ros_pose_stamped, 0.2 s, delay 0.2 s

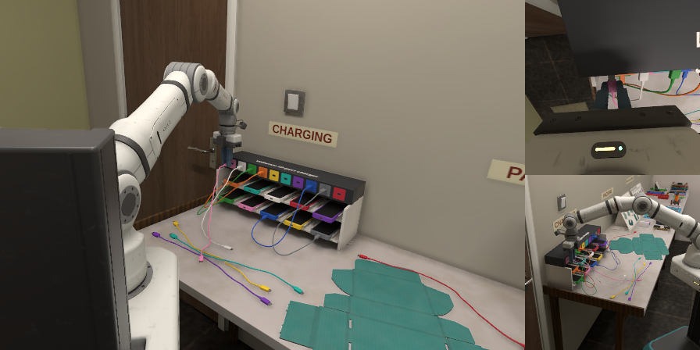R 702 -319 187, 0 -1 -100, -76 -65 0, 14. Base. Camera -480 -135 537, 91 -26 -31, -25 -97 7
pose: {position: {x: 0.7018, y: -0.3192, z: 0.1875}, orientation: {x: 0.907, y: -0.421, z: 0.001, w: 0.003}}
gripper: {position: 0.0140}
base: {forward: 0.0000, left: 0.0000, turn_left: 0.000}

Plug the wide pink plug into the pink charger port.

pose: {position: {x: 0.7049, y: -0.3276, z: 0.1864}, orientation: {x: 0.907, y: -0.421, z: 0.000, w: 0.003}}
gripper: {position: 0.0000}
